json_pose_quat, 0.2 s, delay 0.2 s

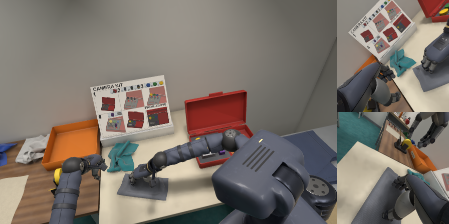R 537 197 22, 1 2 -100, 54 84 3, 76, tips 15 2 125, 21 92 125, 4 93 125, -13 92 122, -28 94 108. L 596 361 154, 2 -1 -100, -89 45 -3, 41, tips 15 -19 124, 21 -74 125, 4 -74 125, -13 -75 122, -28 -77 109. Base. Camera -77 249 977, 72 -26 -64, -39 -92 -7
{"right": {"position": [0.537, 0.197, 0.022], "rotation": [0.001, 0.282, 0.959, 0.013], "gripper": 0.076, "thumb": [0.015, 0.002, 0.125], "index": [0.021, 0.092, 0.125], "middle": [0.004, 0.093, 0.125], "ring": [-0.013, 0.092, 0.122], "little": [-0.028, 0.094, 0.108]}, "left": {"position": [0.596, 0.361, 0.154], "rotation": [0.008, -0.526, 0.850, -0.010], "gripper": 0.041, "thumb": [0.015, -0.019, 0.124], "index": [0.021, -0.074, 0.125], "middle": [0.004, -0.074, 0.125], "ring": [-0.013, -0.075, 0.122], "little": [-0.028, -0.077, 0.109]}, "base": [0.000, 0.000, 0.000]}

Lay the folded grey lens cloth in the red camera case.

{"right": {"position": [0.537, 0.197, 0.018]}, "left": {"rotation": [0.008, -0.526, 0.851, -0.010], "little": [-0.027, -0.077, 0.109]}}
